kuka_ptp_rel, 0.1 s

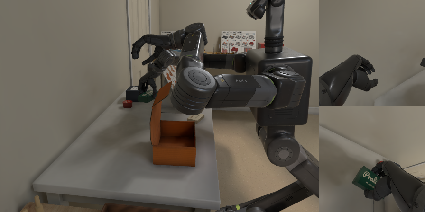R joints 89 37 -74 102 51 -100 78, 555 -177 940, -5 -3 -100, 93 -37 -4, 53, tips 15 13 124, 21 81 125, 4 81 125, -13 81 122, -27 88 110. L joints 102 36 -65 124 34 -94 70, 519 93 1171, 63 -3 -77, -77 5 -63, 21, tips 15 -28 124, 21 -65 125, 4 -65 125, -13 -66 122, -27 -67 109. Torso joints 231. Base. Camera 294 1012 1330, 16 -92 -35, -99 -16 -1

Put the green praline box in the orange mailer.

R: PTP_REL {A1 -0.09, A2 1.40, A3 1.13, A4 4.60, A5 1.81, A6 -0.57, A7 -0.77}
R: GRIP(38.3)
L: GRIP(21.9)
